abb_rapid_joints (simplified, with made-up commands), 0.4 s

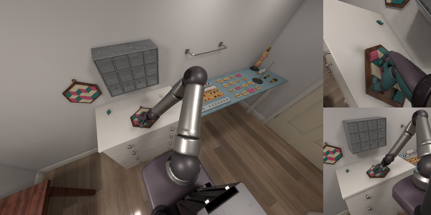R joints 35 58 39 119 16 -17 -66, 494 66 18, 0 0 -100, 87 50 0, 27, tips 16 18 107, 16 77 108, 6 43 71, -10 41 62, -22 40 57. Torso joints 766. Base. Camera 12 121 796, 57 -26 -78, -42 -91 0
MoveAbsJ [34.9,57.9,38.8,118.7,16.1,-17.5,-66.2], v10, fine, tool0;
g_MoveTo 27.4;
Set_thumb [16.1,17.8,106.5];
Set_index [16.0,77.0,107.7];
Set_middle [6.2,43.4,70.9];
Set_ring [-10.2,41.2,62.3];
Set_little [-21.5,39.8,56.8];
Set_torso [766.1];
Set_base [0.0,0.0,0.0];

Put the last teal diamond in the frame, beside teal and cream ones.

MoveAbsJ [24.1,51.3,34.4,114.8,22.6,-13.8,-65.8], v150, fine, tool0;
g_MoveTo 28.5;
Set_thumb [16.1,17.1,106.5];
Set_index [15.9,76.7,107.7];
Set_middle [6.2,43.4,73.9];
Set_ring [-10.2,41.3,64.3];
Set_little [-21.4,39.5,59.4];
Set_base [0.0,0.1,0.0];
